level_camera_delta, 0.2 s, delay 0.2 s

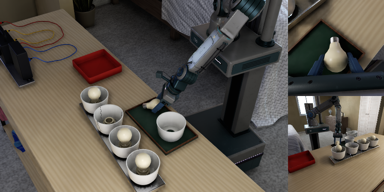R 53 1057 1164, -55 83 8, 16 1 99, 55. Camera 1087, 0 65 76, 100 0 0

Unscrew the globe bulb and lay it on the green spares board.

R507506499500500500495
